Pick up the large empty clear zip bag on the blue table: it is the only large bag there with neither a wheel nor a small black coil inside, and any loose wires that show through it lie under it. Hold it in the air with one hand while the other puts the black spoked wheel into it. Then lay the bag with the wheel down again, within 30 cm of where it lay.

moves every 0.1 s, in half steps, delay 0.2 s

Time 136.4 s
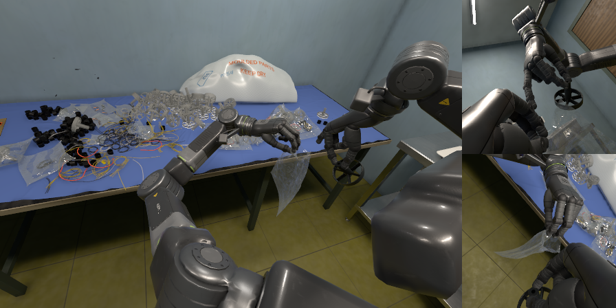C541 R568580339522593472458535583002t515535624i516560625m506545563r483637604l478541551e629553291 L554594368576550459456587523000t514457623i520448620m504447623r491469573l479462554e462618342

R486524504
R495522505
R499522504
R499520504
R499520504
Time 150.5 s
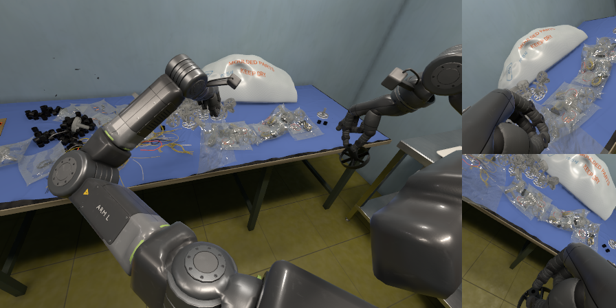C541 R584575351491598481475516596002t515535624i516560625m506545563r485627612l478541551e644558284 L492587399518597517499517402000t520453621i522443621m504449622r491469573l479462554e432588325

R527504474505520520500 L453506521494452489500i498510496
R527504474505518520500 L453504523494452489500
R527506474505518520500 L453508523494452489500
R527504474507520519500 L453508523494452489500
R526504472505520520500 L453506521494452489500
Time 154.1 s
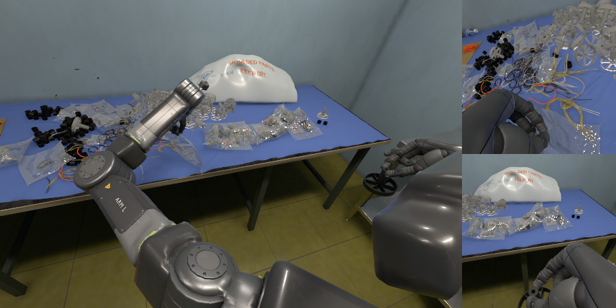C541 R600579336444582511520500598002t515535624i516560625m506545563r485627612l478541551e671577254 L459620412514598511587493451000t519452621i521442622m504450622r491469573l479462554e434593328

L461548467493500505500
L465550467493500505500
L467550466494500503500
L469546468494500503500
R500498498502500500500 L476534475
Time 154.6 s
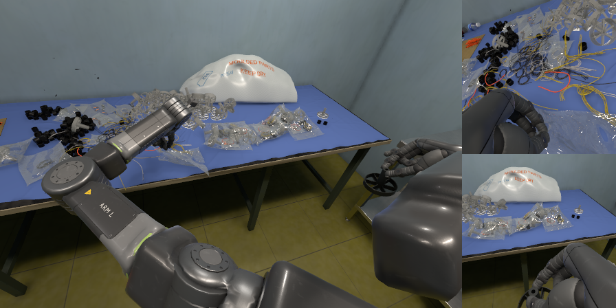C541 R600579336444582511520500598002t515535624i516560625m506545563r485627612l478541551e671577254 L449634404511599505587493451000t519452621i521442622m504450622r491469573l479462554e427589319

L484522484496500503500
R502498498 L493510491
hold
hold
hold
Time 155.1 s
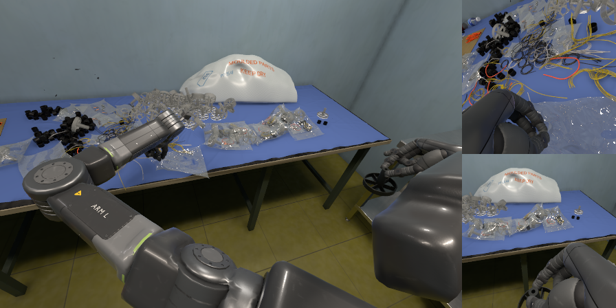C541 R600579336444582512520500598002t516535624i516560625m506545563r485627612l478541551e671577254 L445640400509600503587493451000t519452621i521442622m504450622r491469573l479462554e425587316

hold
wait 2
L500496500
hold
hold
L502496498
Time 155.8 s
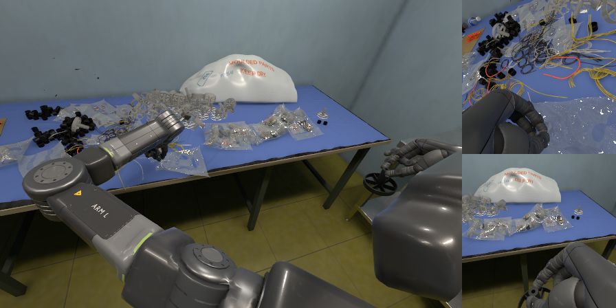C541 R600579336444582512520500598002t515535624i516560625m506545563r485627612l478541551e671577254 L445640400509600503587493451000t519452621i521442622m504449622r491469573l479462554e425587316

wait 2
L498500502
L493506507
L488512516
L485516520
L487514520
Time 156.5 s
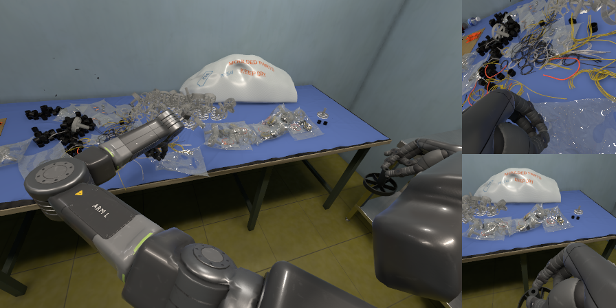C541 R600579336444582512520500598002t515535624i516560625m506545563r485627612l478541551e671577254 L444641401509600503587493452000t519452621i521442622m504449622r491469573l479462554e426588317

L490508514
L497502507
hold
hold
Lt498507502
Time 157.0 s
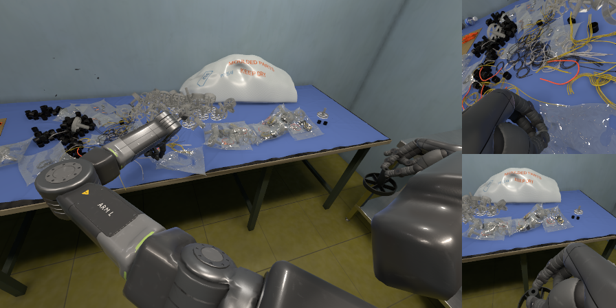C541 R600579336444582512520500598002t516535624i516560625m506545563r485627612l478541551e671577254 L441644406509600503587493451000t519452621i521442622m504450622r491469573l479462554e427590319

Lt498518504
Lt497522504
Lt497521502i500509495
Lt497520500i500508496
Lt497519499
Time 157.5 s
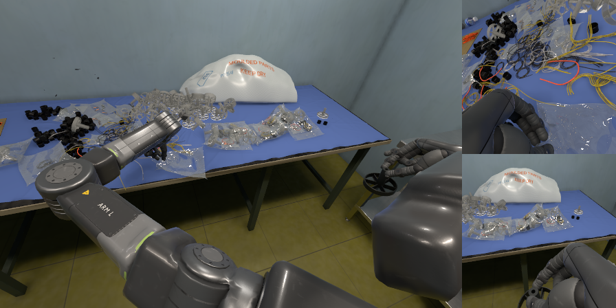C541 R600579336444582512520500598002t515535624i516560625m506545563r485627612l478541551e671577254 L441644406509600503587493451008t516475625i521454617m504450622r491469573l479462554e427590319

Lt498513499
L500498498
Li500501500
hold
hold
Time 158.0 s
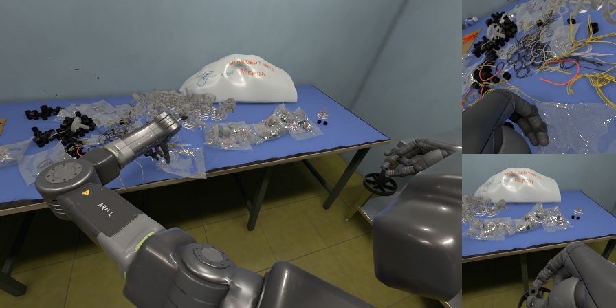C541 R600579336444582512520500598002t515535624i516560625m506545563r485627612l478541551e671577254 L441644406509600503587493451024t513493625i521460614m504450622r491469573l479462554e427590319

L499490496
L499480496
L497466496
L493458495
L484454490502494498500
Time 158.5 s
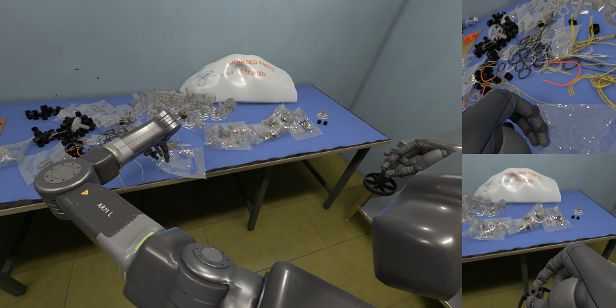C541 R600579336444582512520500598002t516535624i516560625m506545563r485627612l478541551e671577254 L441642405509600503587493452024t513494625i520460614m504450622r491469573l479462554e426589318

L471456482501486496500
L453462470501476496500
L438470463501466494500
L429474458501460492500
L431478457501462492500
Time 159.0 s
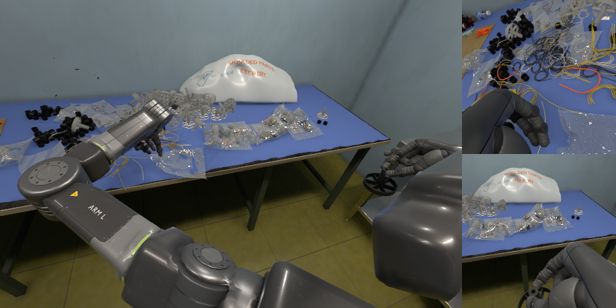C541 R600579336444582512520500598002t515535624i516560625m506545563r485627612l478541551e671577254 L432632400512599506593491465024t513494625i520460614m504450622r491469573l479462554e424584314

L444482466499470494500
L464486475499480496500
L484492488500490498500
L495494495
hold
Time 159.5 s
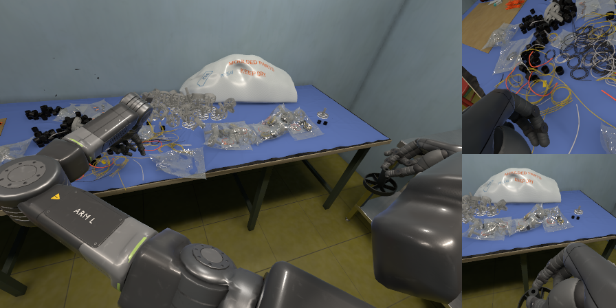C541 R600579336444582512520500598002t516535624i516560625m506545563r485627612l478541551e671577254 L421629394515598509598486486024t513494625i520460614m504450622r491469573l479462554e421578308

hold
Lt500503500i501497503r500501493
hold
Li501497503r500500494
Li500497503r500499496
Li500497503r500498497
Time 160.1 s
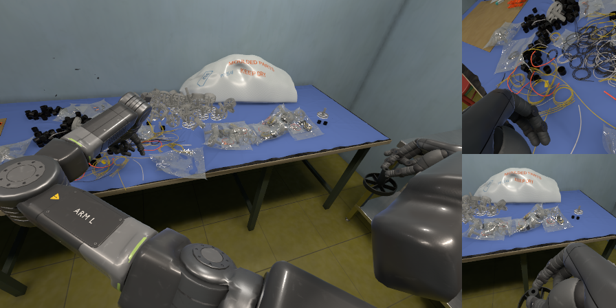C541 R600579336444582512520500598002t515535624i516560625m506545563r485627612l478541551e671577254 L421629394515598509598486487028t513496625i522458617m504450622r491469566l479462554e421579308

Li500497503r500498497
Li499498502r500498498
Lr500498498
Lr500498498
Lr499498498
Lr499498498
Lr500497498
Lr500498499
L502498498500496498500
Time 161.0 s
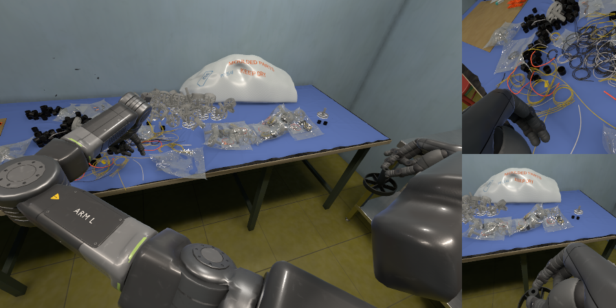C541 R600579336444582512520500598002t516535624i516560625m506545563r485627612l478541551e671577254 L421629394515598509598486486030t513497625i521453622m504450622r490463559l479462554e421579308

L502502500499492494500
L505510505496486486500
L507516509495480477500
L510522511492474471500
L510524513491470469500
L512526512491470467500
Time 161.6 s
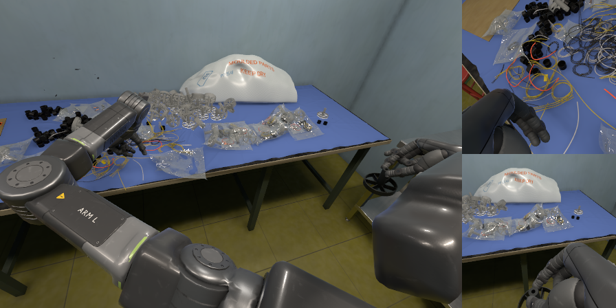C541 R600579336444582512520500598002t515535624i516560625m506545563r485627612l478541551e671577254 L422632395525596508597475498030t513497625i521453622m504450622r490463559l479462554e423583313

L512526512491468467500
L512526510491468467500
L512528512491470467500
L512528512492472471500
L514532510492476475500
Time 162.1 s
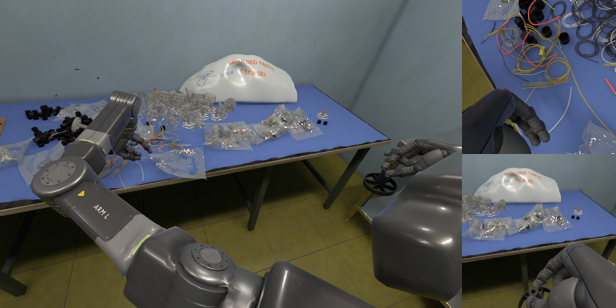C541 R600579336444582512520500598002t516535624i516560625m506545563r485627612l478541551e671577254 L426639399551585512581448527030t513497625i521453622m504450622r490463559l479462554e428591321

L518534510495484482500e519514519
L517536508
L517530506500498498500
L512524502
L506512501
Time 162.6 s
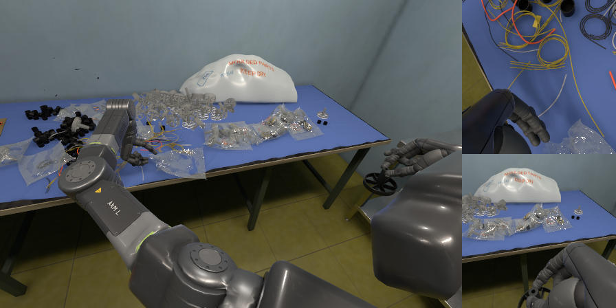C541 R600579336444582512520500598002t516535624i516560625m506545563r485627612l478541551e671577254 L430648402560578515569439538030t513497625i521453622m504450622r490463559l479462554e433595326

L502504500
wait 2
Lt499503500
Lt498506500
Lt498507500
Lt498507499
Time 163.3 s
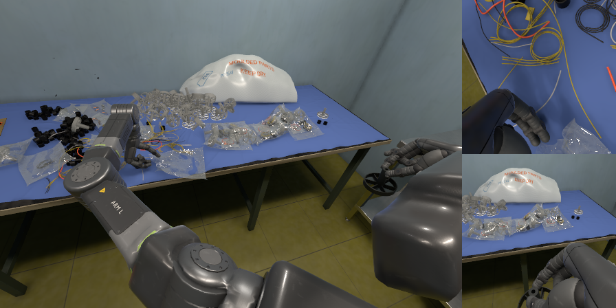C541 R600579336444582512520500598002t516535624i516560625m506545563r485627612l478541551e671577254 L431650403560578515569439538032t512499625i521453622m504450622r490463559l479462554e433596327

Lt499508498
Lt499509498
Lt499508498
hold
hold
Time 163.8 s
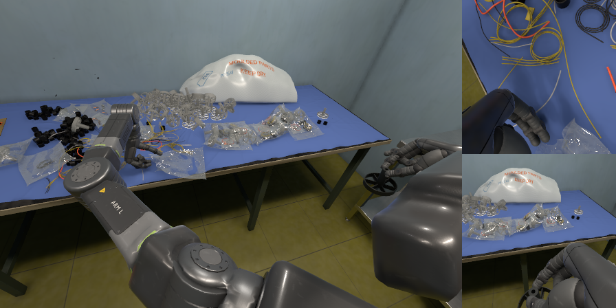C541 R600579336444582512520500598002t516535624i516560625m506545563r485627612l478541551e671577254 L431650403560578515569439538047t510513622i521453622m504450622r490463559l479462554e433596327

hold
L508498499
L514500502
L525502504
L533504507
L538504509
L538504509
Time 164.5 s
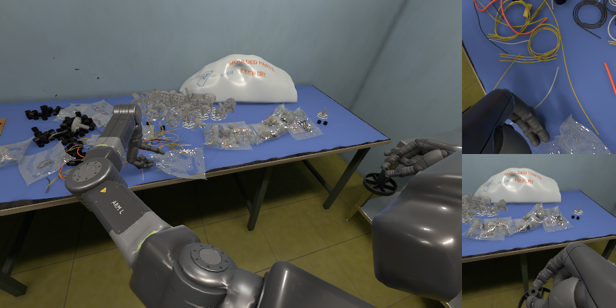C541 R600579336444582512520500598002t516535624i516560625m506545563r485627612l478541551e671577254 L434651404560578515569439538048t510515622i521453622m504450622r490463559l479462554e434596327

L531502506502500500500
L521500503
L508498501
hold
hold
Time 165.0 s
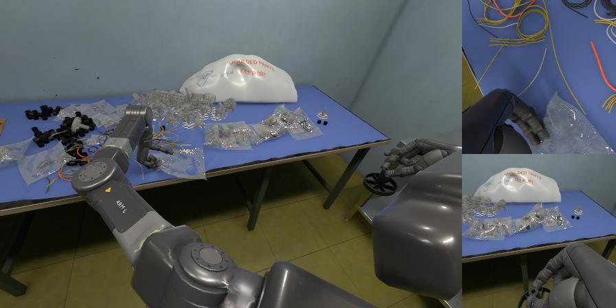C541 R600579336444582512520500598002t516535624i516560625m506545563r485627612l478541551e671577254 L441652406560578516570439538048t510515622i521453622m504450622r490463559l479462554e435598329

hold
L506496497
L510496499
L514496502
L519498503
L519498503
